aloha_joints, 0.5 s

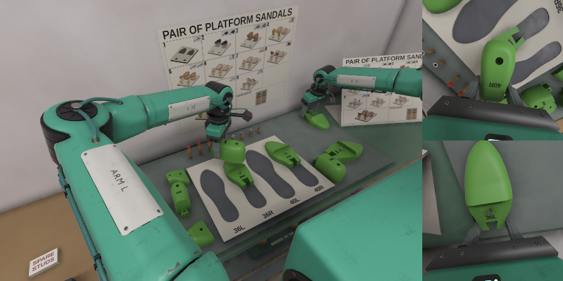R joints 86 55 -98 66 -90 68 11, 721 -515 29, 19 0 -98, -1 100 0, 55. L joints 104 18 -108 91 -77 77 112, 599 26 122, 0 1 -100, -67 74 0, 54. Torso joints 587. Base. Camera 84 257 614, 73 -28 -62, -42 -90 -8
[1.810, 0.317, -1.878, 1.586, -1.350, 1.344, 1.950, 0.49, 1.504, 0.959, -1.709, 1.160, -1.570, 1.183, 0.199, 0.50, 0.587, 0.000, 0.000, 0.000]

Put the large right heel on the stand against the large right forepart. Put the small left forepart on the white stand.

[1.787, 0.086, -1.806, 1.590, -1.359, 1.351, 1.787, 0.40, 1.504, 0.960, -1.709, 1.162, -1.570, 1.182, 0.200, 0.41, 0.587, 0.000, 0.000, 0.000]
